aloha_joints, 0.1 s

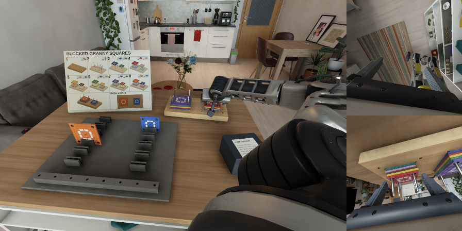R joints 112 103 -124 89 -139 53 71, 343 -727 69, 33 -64 -69, 89 46 0, 90. L joints 115 83 -85 127 -68 112 -132, 290 330 241, 0 0 -100, 0 -100 0, 110. Torso joints 407. Base. Head -53 34. Camera 93 -71 449, 49 -66 -56, -80 -60 0
[2.010, 1.449, -1.480, 2.216, -1.193, 1.949, -2.298, 1.00, 1.946, 1.806, -2.165, 1.559, -2.430, 0.923, 1.237, 0.82, 0.407, 0.000, 0.000, 0.000, -0.932, 0.596]

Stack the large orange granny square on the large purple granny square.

[2.010, 1.450, -1.480, 2.216, -1.193, 1.949, -2.298, 1.00, 1.950, 1.836, -2.062, 1.607, -2.400, 1.011, 1.158, 0.82, 0.407, 0.000, 0.000, 0.000, -0.930, 0.595]
